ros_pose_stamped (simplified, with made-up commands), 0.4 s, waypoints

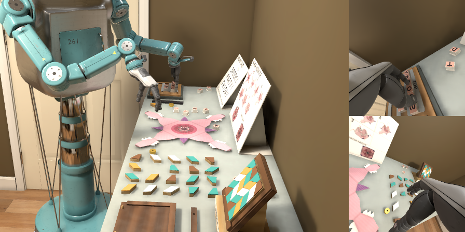R 478 51 198, 0 0 -100, 100 0 0, 96, tips 15 -12 123, 21 106 124, 4 106 125. L 76 609 78, 4 6 -100, 83 -56 0, 20, tips 15 -23 125, 15 -71 126, 6 -43 73. Base. Camera 1551 -892 733, -65 66 -38, 70 71 3
right_pose: {position: {x: 0.4782, y: 0.0514, z: 0.1976}, orientation: {x: 0.707, y: 0.707, z: 0.000, w: 0.000}}
right_gripper: {position: 0.0960}
right_thumb: {thumb_x: 0.0150, thumb_y: -0.0120, thumb_z: 0.1231}
right_index: {index_x: 0.0212, index_y: 0.1056, index_z: 0.1242}
right_middle: {middle_x: 0.0040, middle_y: 0.1063, middle_z: 0.1253}
left_pose: {position: {x: 0.0762, y: 0.6085, z: 0.0785}, orientation: {x: -0.882, y: -0.469, z: -0.032, w: 0.016}}
left_gripper: {position: 0.0199}
left_thumb: {thumb_x: 0.0147, thumb_y: -0.0225, thumb_z: 0.1248}
left_index: {index_x: 0.0155, index_y: -0.0715, index_z: 0.1257}
left_middle: {middle_x: 0.0062, middle_y: -0.0434, middle_z: 0.0731}
base: {forward: 0.0000, left: 0.0000, turn_left: 0.000}

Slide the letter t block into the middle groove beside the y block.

right_pose: {position: {x: 0.4781, y: 0.0512, z: 0.1973}, orientation: {x: 0.707, y: 0.707, z: 0.000, w: 0.000}}
left_pose: {position: {x: 0.1393, y: 0.7091, z: 0.0748}, orientation: {x: -0.754, y: -0.648, z: -0.082, w: 0.070}}
left_thumb: {thumb_x: 0.0149, thumb_y: -0.0226, thumb_z: 0.1248}
left_index: {index_x: 0.0154, index_y: -0.0714, index_z: 0.1257}
left_middle: {middle_x: 0.0062, middle_y: -0.0434, middle_z: 0.0741}
base: {forward: 0.0000, left: 0.0001, turn_left: 0.000}
